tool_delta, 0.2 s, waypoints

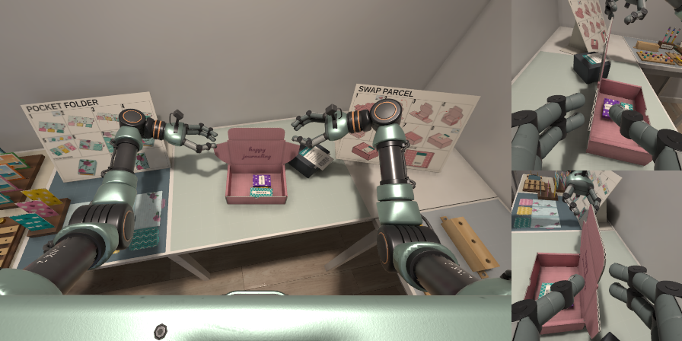R 129 489 470, -86 46 22, 12 -24 96, 25, tips 0 -22 146, 12 21 147, -12 21 147. L -146 544 482, 92 39 8, 13 -11 -99, 25, tips 0 21 145, 12 -20 146, -12 -20 146. Base. Head 0 56. Camera 1545, 0 83 56, 100 0 0

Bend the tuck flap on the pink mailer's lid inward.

R500506547499499500489t500505500i500493500m500494500 L500500556500500501492t500496500i500504500m500504500 B500500500 E499500
